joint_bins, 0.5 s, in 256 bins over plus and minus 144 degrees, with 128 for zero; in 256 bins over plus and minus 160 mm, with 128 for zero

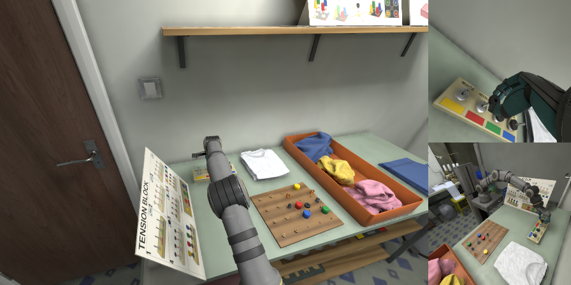R joints -10 55 -24 55 18 37 3, 701 -26 893, 0 0 -100, 98 -21 0, 19, tips 12 23 104, 20 54 105, 5 54 105. Torso joints 491. Base. Camera 26 135 1482, 80 -22 -56, -27 -96 0

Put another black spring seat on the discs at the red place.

128 128 128 128 128 128 128 11 128 128 128 128 128 128 128 128 128 128 128 128 128
